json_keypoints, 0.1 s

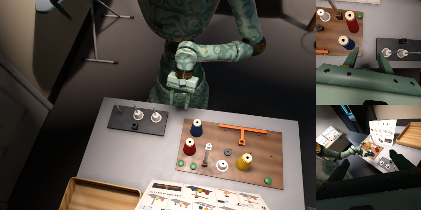R 401 -73 516, 7 91 -40, 96 -18 -23, 110. L 356 279 164, 48 18 -86, 33 -95 -1, 52. Base. Camera 719 589 1020, -31 -38 -87, -64 76 -10
{"right": {"points": [392.2, -182.5, 563.9, 338.6, -61.4, 531.0, 463.0, -84.2, 501.0]}, "left": {"points": [298.2, 257.8, 266.8, 368.0, 245.2, 163.6, 344.6, 313.1, 164.5]}, "base": [0.0, 0.0, 0.000]}

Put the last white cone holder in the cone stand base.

{"right": {"points": [392.4, -182.2, 563.9, 338.8, -61.1, 530.8, 463.2, -84.0, 500.9]}, "left": {"points": [299.2, 309.4, 270.5, 370.2, 301.2, 167.3, 342.1, 369.1, 168.7]}}
